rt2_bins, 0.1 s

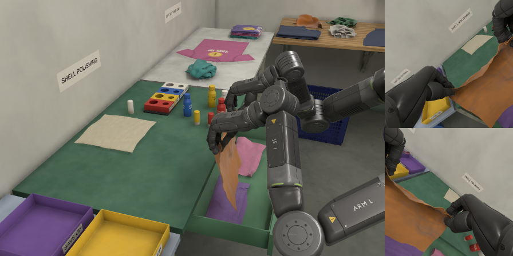R 515 -99 1009, 25 3 -97, 96 10 26, 0, tips 16 43 123, 21 56 125, 4 53 125, -13 50 122, -28 52 110. L 514 99 1010, 24 -2 -97, -96 10 -24, 0, tips 16 -42 126, 21 -54 127, 4 -48 126, -13 -47 122, -27 -49 110. Base. Camera 321 924 1553, 27 -82 -50, -95 -31 -1

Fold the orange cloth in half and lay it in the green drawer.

0 126 124 129 128 129 128 255 128 128 128 128 128 128 128 128 128 128 128 128 128 128 128 125 124 128 128 129 128 254 128 128 128 128 128 128 128 128 128 128 128 128 128 128 128 128 128 128
